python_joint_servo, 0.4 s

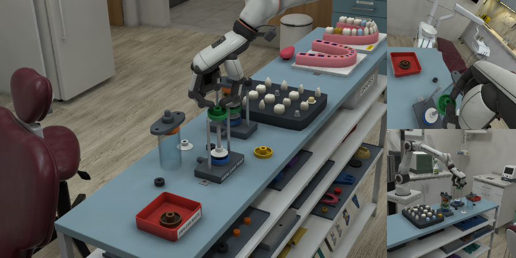R joints 6 13 92 8 49 -42, 702 9 178, -2 5 -100, 97 23 -1, 2, tips 24 49 155, 26 81 157, 9 64 89, -14 61 79, -31 59 72. Torso joints 482. Base. Camera 558 1310 802, 14 -88 -46, -99 -13 -5
arm.servo_j([0.107, 0.227, 1.607, 0.137, 0.862, -0.740])
arm.gripper.move(0.002)
arm.move_thumb(0.024, 0.049, 0.155)
arm.move_index(0.026, 0.081, 0.157)
arm.move_middle(0.009, 0.064, 0.089)
arm.move_ring(-0.014, 0.061, 0.079)
arm.move_little(-0.031, 0.059, 0.072)
torso.move(0.482)
base.move(0.000, 0.000, 0.000)

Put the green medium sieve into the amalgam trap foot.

arm.servo_j([0.108, 0.240, 1.660, 0.185, 0.786, -0.755])
arm.gripper.move(0.000)
arm.move_thumb(0.025, 0.056, 0.152)
arm.move_index(0.027, 0.074, 0.154)
arm.move_middle(0.009, 0.063, 0.090)
